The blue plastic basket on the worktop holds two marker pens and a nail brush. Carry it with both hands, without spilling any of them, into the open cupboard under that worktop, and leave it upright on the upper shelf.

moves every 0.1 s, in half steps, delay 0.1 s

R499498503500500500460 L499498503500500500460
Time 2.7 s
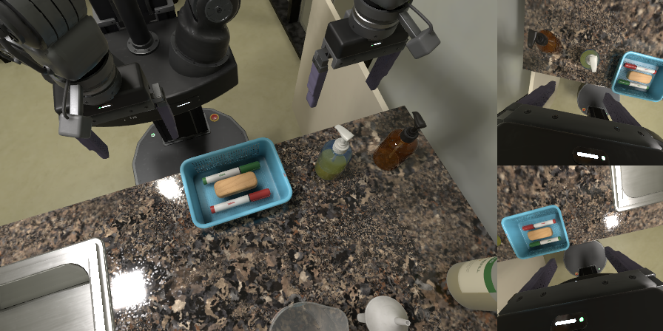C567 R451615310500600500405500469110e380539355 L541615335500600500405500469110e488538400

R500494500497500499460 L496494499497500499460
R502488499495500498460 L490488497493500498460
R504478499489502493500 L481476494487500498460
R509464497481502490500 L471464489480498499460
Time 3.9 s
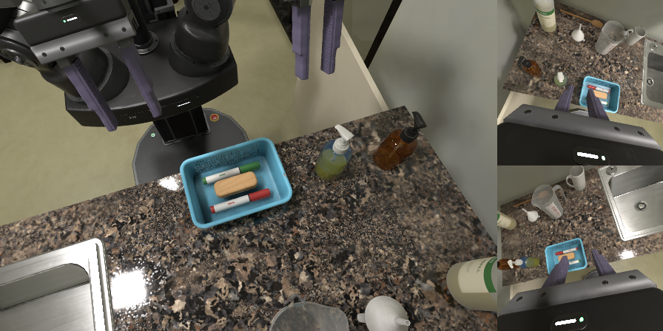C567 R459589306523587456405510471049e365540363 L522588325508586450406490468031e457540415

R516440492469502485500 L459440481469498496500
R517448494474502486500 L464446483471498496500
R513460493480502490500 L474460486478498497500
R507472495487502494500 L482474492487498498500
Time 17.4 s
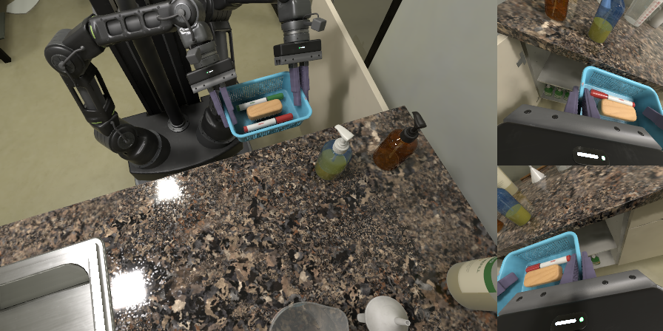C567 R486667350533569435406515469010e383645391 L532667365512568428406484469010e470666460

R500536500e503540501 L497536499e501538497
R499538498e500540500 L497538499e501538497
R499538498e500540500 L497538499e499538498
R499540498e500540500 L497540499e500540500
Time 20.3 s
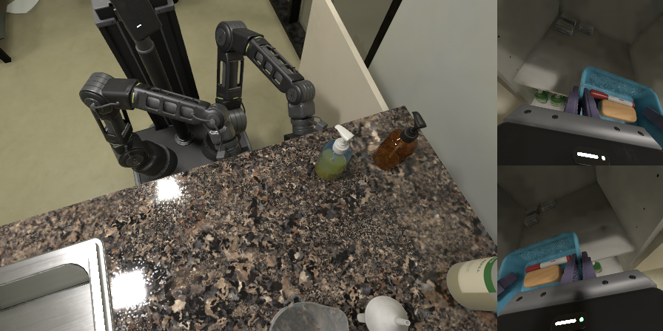C567 R498726315533569435406516469010e395672381 L544726330512568428406484469011e486682445

R523550422 L521550422
R524546419 L522546420
R525542421 L522544420
R522540426 L522540424
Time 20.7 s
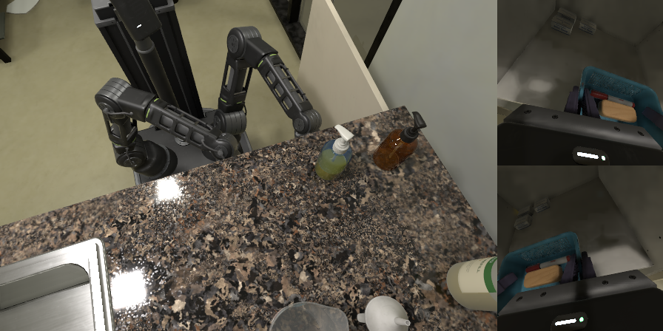C567 R503736299533569436406516469010e404674377 L549736315512568428406484469010e494678434

R519536434 L518538432
R517530445 L514532444
R512526457 L512526455
R509518471 L508520469
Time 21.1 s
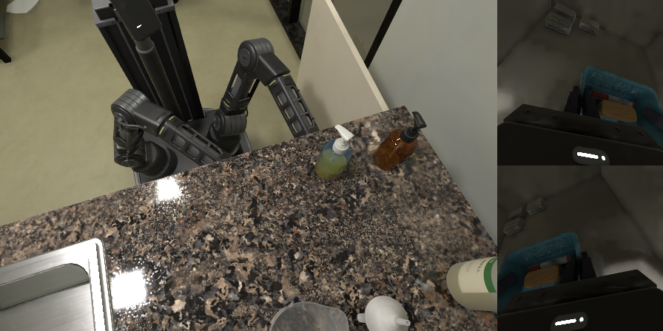C567 R508745283533569436406515469010e416678370 L554745299512568428406484469010e504676416

R506512481 L505512479
R503504490 L500504489
hold
L498498501
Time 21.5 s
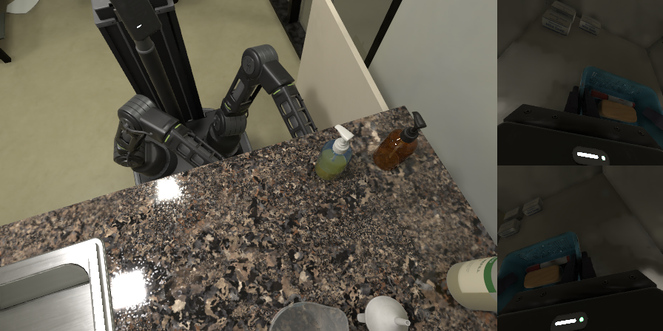C567 R509748280533569435406515469010e418680368 L555748295512568428406484469010e505677413

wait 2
R498502501 L498502501
R499506503 L498506501
R499506503 L498508501
R498506501 L498506501
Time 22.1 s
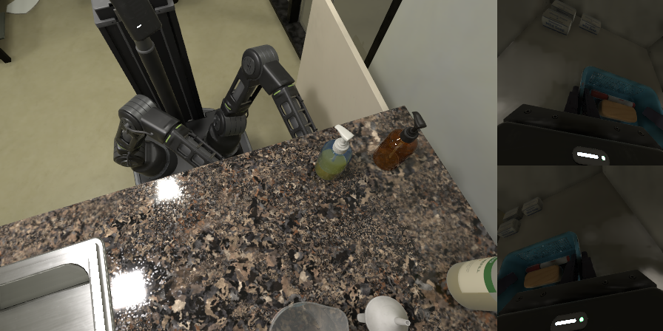C567 R509749280533569435406515469010e418680368 L555749295512568428406484469010e505677413

R500508500 L498508501
R500508500 L498508501
R499512503 L498512501
R498498501 L498498501
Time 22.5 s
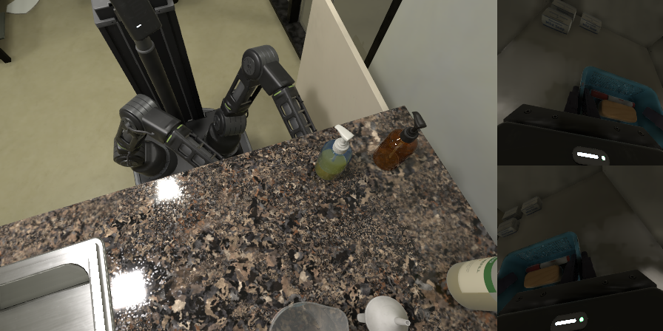C567 R509750279533568435406516469010e419680369 L555750295512568428406484469010e506676412

hold
hold
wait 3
R498498501500500500513 L498498501500500500513
hold
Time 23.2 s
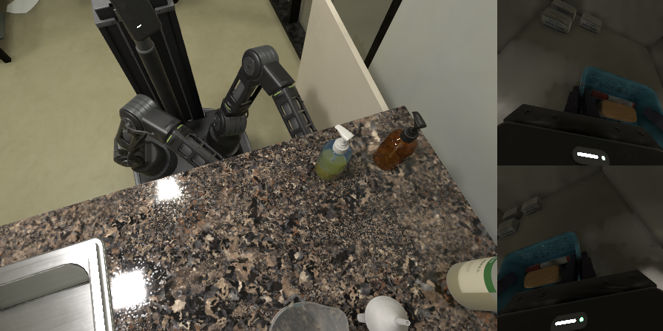C567 R509750280533569435406516469010e419680369 L555750295512568428406484469010e506677413

hold
L498498501
hold
hold
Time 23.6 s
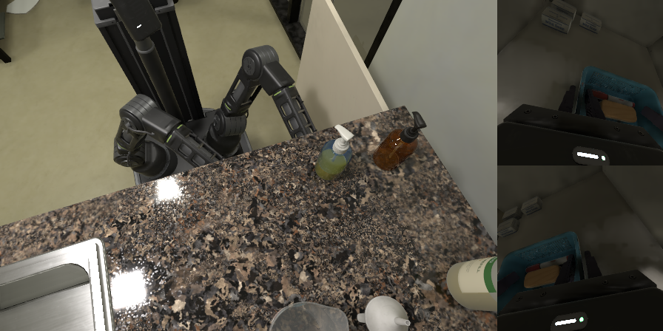C567 R509750280533569435406515469023e419680369 L555750295512568428406484469023e506677412

R498494505500500500527 L498494505500500500527
R494486513 L497484514
R487472524 L497470527
R480458535 L494458538
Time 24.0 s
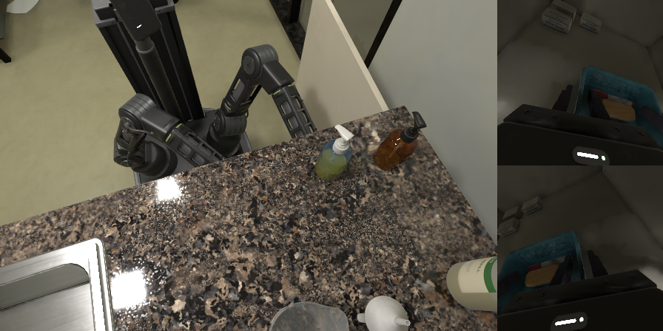C567 R508748281533569435406515469046e416679370 L555748297512568428406484469046e504676416

R477450549 L489450553
R476446564 L481446566
R474452575 L476450576
R474462582 L474462582
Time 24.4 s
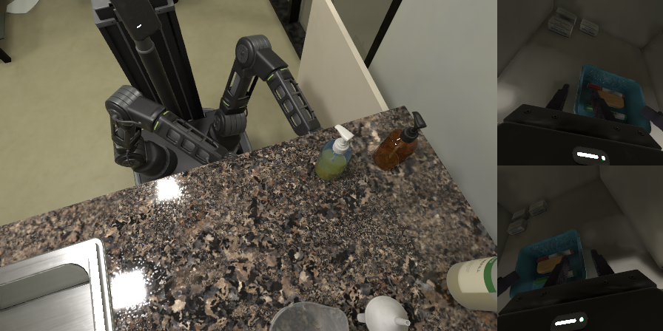C567 R503737293533568435406516469050e405674376 L552737309512568428406484469050e497678431

R473472580 L474474582
R474482575 L474482575
R480490562 L477488561
R486494543 L484492544
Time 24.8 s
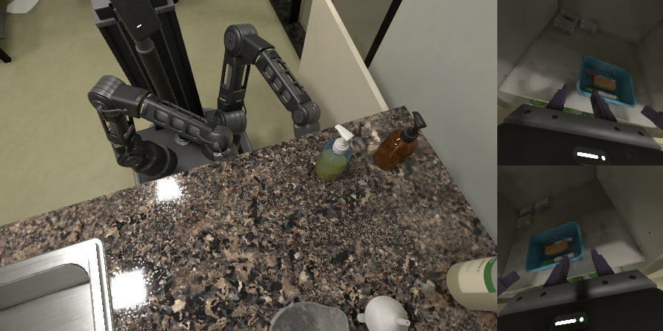C567 R498732308533568435406516469050e397672380 L547732324512568428406484469050e489681442

R490496525 L492496524
R495498510 L495498510
hold
hold
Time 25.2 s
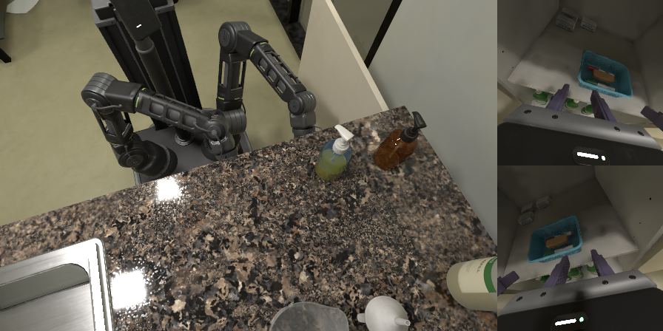C567 R496731315533568435406515469050e393672381 L545731331512568428406484469050e485683447

hold
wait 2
L497496499
hold
hold
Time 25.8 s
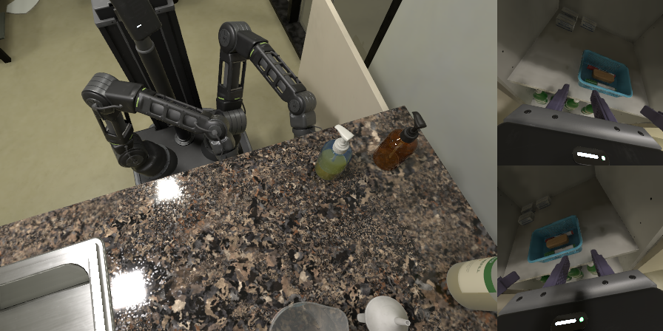C567 R496731315533569435406515469050e393672381 L545731331512568428406484469050e485683447

hold
hold
hold
hold
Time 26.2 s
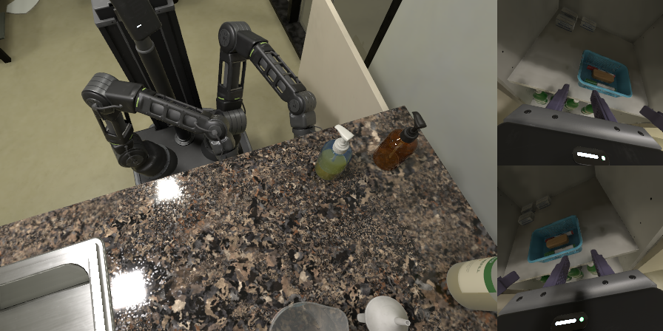C567 R496731315533569435406515469050e393672381 L545731331512568428406484469050e485683447

hold
hold
hold
hold
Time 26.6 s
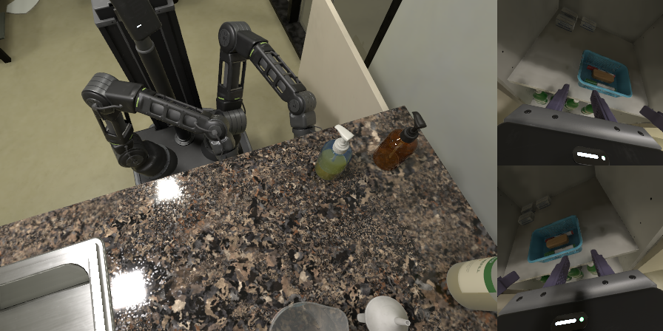C567 R496731315533569435406515469050e393672381 L545731331512568428406484469050e485683447

done
